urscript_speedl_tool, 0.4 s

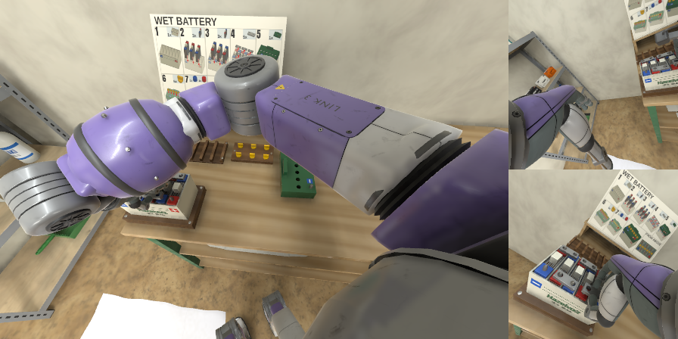R -246 389 207, 0 100 0, 15 0 99, 6, tips 18 32 106, 18 61 108, 7 45 63, -10 43 56. L -481 275 -13, 0 100 0, 46 0 -89, 96, tips 15 12 123, 21 -106 124, 4 -106 125, -13 -107 122. Base. Head -27 53. Camera 1371, 0 80 60, 100 0 0

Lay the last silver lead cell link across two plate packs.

speedl(in_tool([-0.001, 0.001, 0.006, 0.00, 0.00, 0.00]), a=5) # right
rq_move(255) # right
set_thumb([0.000, -0.002, 0.001]) # right
set_index([0.000, 0.000, 0.000]) # right
set_middle([0.000, 0.000, 0.000]) # right
set_ring([0.000, 0.000, 0.000]) # right
speedl(in_tool([0.000, 0.000, 0.000, 0.00, 0.00, 0.00]), a=5) # left
rq_move(0) # left
set_thumb([0.000, 0.000, 0.000]) # left
set_index([0.000, 0.000, 0.000]) # left
set_middle([0.000, 0.000, 0.000]) # left
set_ring([0.000, 0.000, 0.000]) # left
set_base([0.000, 0.000, 0.000])
set_head([0.00, 0.00])
